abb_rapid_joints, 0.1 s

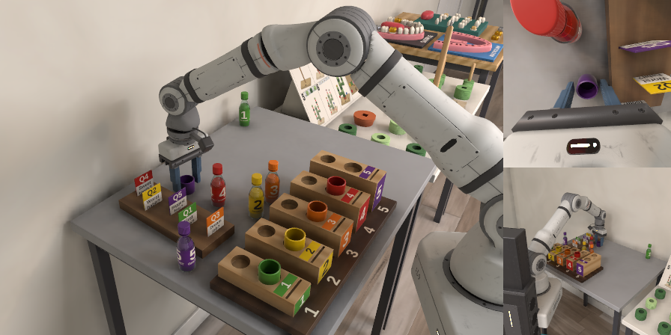R joints 23 50 72 0 57 17, 673 -259 806, 0 -1 -100, 64 77 0, 50. Torso joints 399. Base. Camera 471 610 1417, 5 -84 -54, -100 -6 1
MoveAbsJ [22.8,50.1,72.3,-0.3,57.2,16.9], vmax, fine, tool0;
g_MoveTo 49.6;
Set_torso [399.1];
Set_base [0.0,0.0,0.0];

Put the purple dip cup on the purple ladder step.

MoveAbsJ [22.7,50.2,72.2,-0.3,57.2,16.9], vmax, fine, tool0;
g_MoveTo 35.6;
